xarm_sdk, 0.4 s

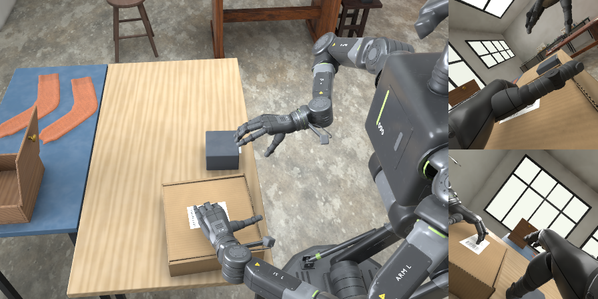R 366 -162 186, 64 12 -76, 75 15 65, 96, tips 15 -12 123, 21 106 124, 4 106 125, -13 107 121, -28 103 103. L 492 8 67, 15 -54 -83, -28 78 -56, 43, tips 123 -19 41, 21 -77 125, 4 -77 127, -13 -79 122, -29 -103 103. Base. Camera 509 689 1088, -4 -69 -73, -100 7 0
right.set_servo_cartesian([365.8, -162.3, 186.0, 139.7, 0.1, 101.0])
right.set_gripper_position(850)
right.move_thumb(14.8, -12.3, 122.7)
right.move_index(20.9, 105.7, 124.2)
right.move_middle(4.1, 106.3, 125.0)
right.move_ring(-12.8, 106.6, 121.3)
right.move_little(-27.8, 103.1, 102.9)
left.set_servo_cartesian([491.5, 7.5, 66.6, -145.8, -2.0, -161.8])
left.set_gripper_position(383)
left.move_thumb(123.3, -19.1, 41.0)
left.move_index(21.1, -77.4, 125.4)
left.move_middle(3.6, -77.3, 126.6)
left.move_ring(-12.6, -78.8, 122.0)
left.move_little(-29.1, -103.1, 102.7)
base.move(0.0, 0.0, 0.0)

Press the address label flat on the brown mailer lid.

right.set_servo_cartesian([367.6, -163.1, 185.2, 139.7, 0.1, 101.0])
right.move_thumb(14.8, -12.5, 122.7)
right.move_index(20.8, 105.9, 123.6)
right.move_middle(4.1, 106.1, 124.8)
right.move_ring(-12.7, 106.6, 121.1)
right.move_little(-28.1, 104.8, 102.6)
left.set_servo_cartesian([483.1, 5.8, 73.7, -147.1, -2.5, -161.8])
left.set_gripper_position(376)
left.move_thumb(123.6, -19.1, 41.1)
left.move_index(21.0, -77.2, 125.4)
left.move_middle(3.9, -77.5, 124.4)
left.move_little(-28.4, -104.8, 102.2)
base.move(0.0, 0.1, 0.0)
